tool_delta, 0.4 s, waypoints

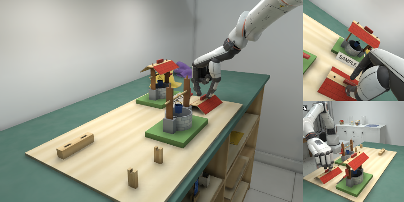R 200 294 892, -3 100 3, -74 -5 67, 9, tips 22 44 177, 22 87 179, 9 62 105, -14 58 94, -30 56 85. Base. Camera 361, -1 34 94, 100 2 0

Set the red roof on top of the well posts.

R500500505500500500497t500502500i500500499m500500500r500499500l500500501 B500500500
